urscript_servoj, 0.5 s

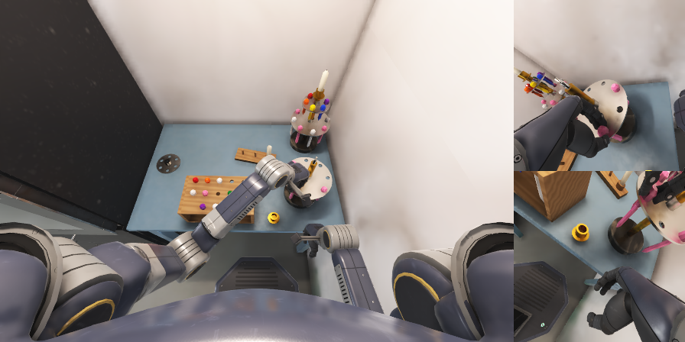R joints -4 -34 1 116 0 -70 4, 213 -191 63, -42 1 -91, 91 0 -42, 41, tips 15 19 124, 24 75 126, 7 74 125, -10 40 66, -22 39 60. L joints -27 20 -21 89 8 -70 0, 401 -139 175, 0 -2 -100, -64 77 -1, 15, tips 16 -30 125, 24 -60 126, 6 -61 125, -10 -43 56, -22 -42 51. Torso joints 700. Base. Head 0 59. Camera 100 -1 785, 52 0 -86, 0 -100 0
servoj([-0.0723, -0.5932, 0.0192, 2.0190, 0.0026, -1.2134, 0.0619]) # right
rq_move(147) # right
set_thumb([0.015, 0.019, 0.124]) # right
set_index([0.024, 0.075, 0.126]) # right
set_middle([0.007, 0.074, 0.125]) # right
set_ring([-0.010, 0.040, 0.066]) # right
set_little([-0.022, 0.039, 0.060]) # right
servoj([-0.4753, 0.3487, -0.3729, 1.5508, 0.1455, -1.2167, -0.0057]) # left
rq_move(214) # left
set_thumb([0.016, -0.030, 0.125]) # left
set_index([0.024, -0.060, 0.126]) # left
set_middle([0.006, -0.061, 0.125]) # left
set_ring([-0.010, -0.043, 0.056]) # left
set_little([-0.022, -0.042, 0.051]) # left
set_torso([0.700])
set_base([0.000, 0.000, 0.0000])
set_head([-0.0002, 1.0276])

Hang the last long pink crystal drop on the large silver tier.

set_thumb([0.015, 0.018, 0.124]) # right
set_ring([-0.010, 0.040, 0.065]) # right
set_little([-0.021, 0.039, 0.059]) # right
servoj([-0.4669, 0.3621, -0.3707, 1.5648, 0.1724, -1.2450, -0.0362]) # left
rq_move(174) # left
set_thumb([0.016, -0.024, 0.125]) # left
set_index([0.024, -0.070, 0.126]) # left
set_middle([0.007, -0.069, 0.126]) # left
set_ring([-0.010, -0.041, 0.061]) # left
set_little([-0.021, -0.039, 0.054]) # left
